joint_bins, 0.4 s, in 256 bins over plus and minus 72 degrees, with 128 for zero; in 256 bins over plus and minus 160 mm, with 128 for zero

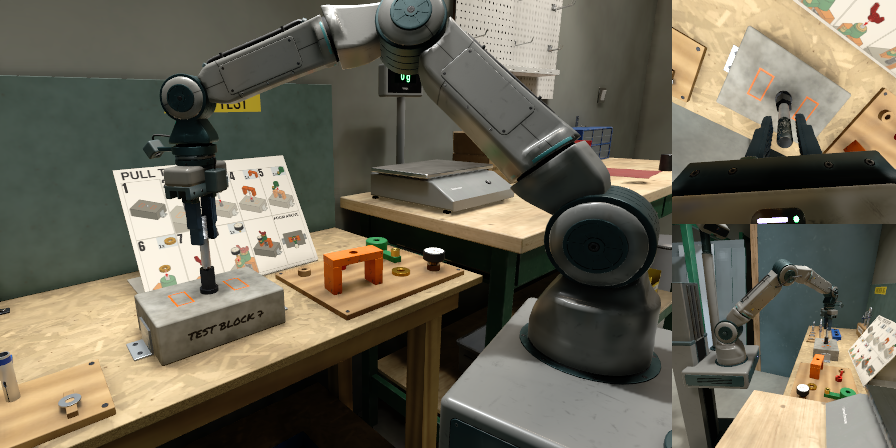R joints -1 40 36 77 -25 70 -164, 606 229 163, 2 -1 -100, 40 -92 1, 28. Torso joints 462. Base. Camera -7 603 355, 62 -74 -25, -77 -64 -2

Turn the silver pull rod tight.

128 128 128 128 128 128 128 0 128 128 128 128
